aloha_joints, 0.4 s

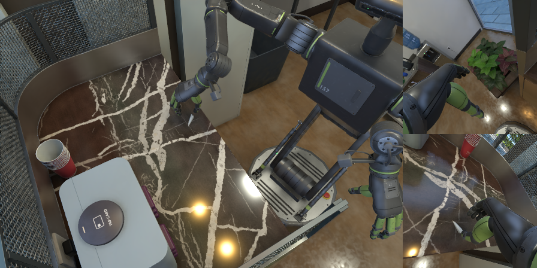R joints 124 63 -123 119 -116 80 -88, 475 -331 1005, 1 0 -100, 82 -58 0, 42, tips 15 18 124, 21 75 126, 4 75 125, -12 76 122, -28 78 109. L joints 137 51 -118 128 91 -105 128, 380 276 1083, -1 -1 -100, -47 -88 2, 96, tips 15 13 123, 21 -106 124, 4 -106 125, -12 -107 121, -28 -104 102. Torso joints 405. Base. Camera 851 184 1822, -36 -42 -84, -75 66 -1
[2.392, 0.898, -2.058, 2.239, 1.581, -1.838, 2.230, 1.00, 0.015, 0.013, 0.123, 0.021, -0.106, 0.124, 0.004, -0.106, 0.125, -0.012, -0.107, 0.121, -0.028, -0.104, 0.102, 2.163, 1.098, -2.155, 2.069, -2.024, 1.392, -1.530, 0.43, 0.015, 0.018, 0.124, 0.021, 0.075, 0.126, 0.004, 0.075, 0.125, -0.012, 0.076, 0.122, -0.028, 0.078, 0.109, 0.405, 0.000, 0.000, 0.000]

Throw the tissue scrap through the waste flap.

[2.392, 0.899, -2.058, 2.239, 1.581, -1.838, 2.230, 1.00, 0.015, 0.013, 0.123, 0.021, -0.106, 0.124, 0.004, -0.107, 0.125, -0.012, -0.106, 0.122, -0.028, -0.104, 0.102, 2.144, 1.094, -2.160, 2.078, -2.037, 1.385, -1.519, 0.44, 0.015, 0.018, 0.124, 0.021, 0.075, 0.126, 0.004, 0.075, 0.125, -0.012, 0.076, 0.122, -0.028, 0.078, 0.109, 0.405, 0.000, 0.000, 0.000]
